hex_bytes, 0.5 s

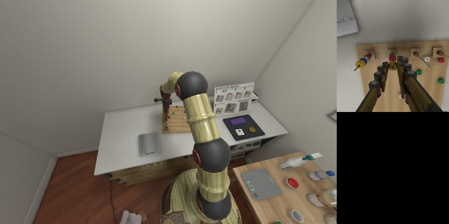R -18 788 626, 0 100 0, -3 0 100, 20. Base. Head -11 51. Camera 1746, 0 78 63, 100 0 0

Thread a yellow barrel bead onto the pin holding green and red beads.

7FB7F99887F87F5800B9C800800800800800
